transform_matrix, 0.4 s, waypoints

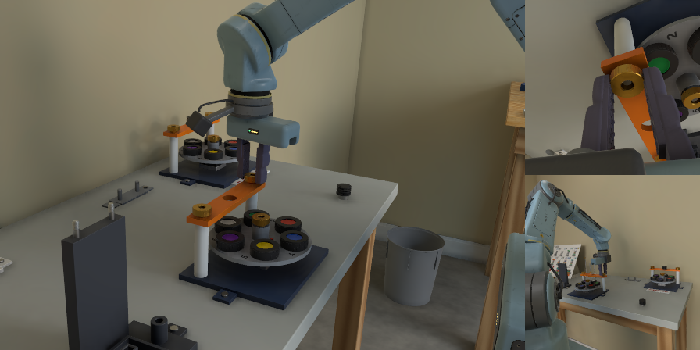R 566 172 110, 0 0 -100, -99 16 0, 21. Base. Camera 224 867 367, 39 -86 -32, -90 -43 5
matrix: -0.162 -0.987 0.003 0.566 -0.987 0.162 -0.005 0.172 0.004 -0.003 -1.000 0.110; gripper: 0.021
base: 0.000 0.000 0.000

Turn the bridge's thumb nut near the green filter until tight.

matrix: -0.784 -0.621 0.006 0.563 -0.621 0.784 -0.010 0.165 0.001 -0.011 -1.000 0.111; gripper: 0.015
